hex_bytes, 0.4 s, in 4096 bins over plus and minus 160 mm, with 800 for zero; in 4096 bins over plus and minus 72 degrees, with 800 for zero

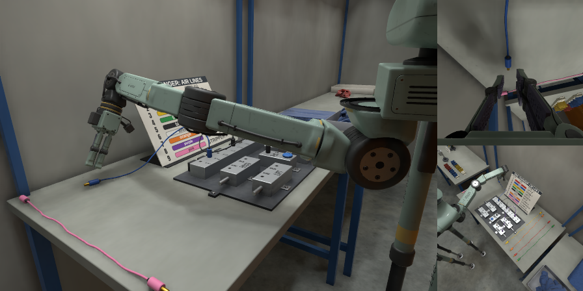R -375 288 771, -30 86 -41, 64 -14 -75, 24. Base. Camera 362, -1 31 95, 100 2 0

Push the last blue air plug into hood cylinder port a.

8A57D292E7FA8017F3CCF800800800
